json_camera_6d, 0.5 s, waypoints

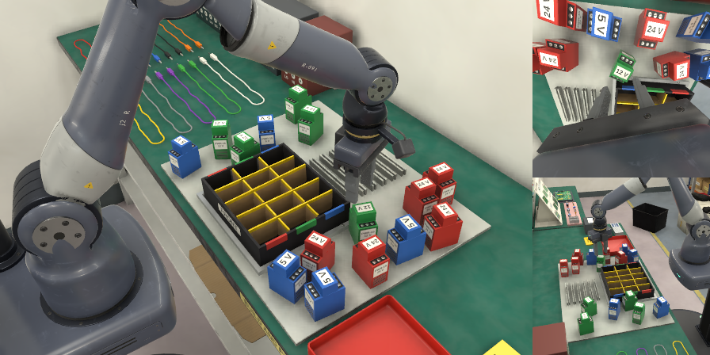R 165 17 923, 6 75 66, -59 56 -58, 43. Base. Camera 756, -7 -76 -65
{"arm": {"position": [0.165, 0.017, 0.923], "rotation": [0.803, 0.357, -0.477, -0.593, 0.559, -0.579], "gripper": 0.043}, "base": [0.000, 0.000, 0.000]}

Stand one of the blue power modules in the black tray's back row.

{"arm": {"position": [0.243, 0.056, 0.883], "rotation": [0.392, 0.588, -0.708, -0.918, 0.301, -0.259], "gripper": 0.043}, "base": [0.000, 0.000, 0.000]}
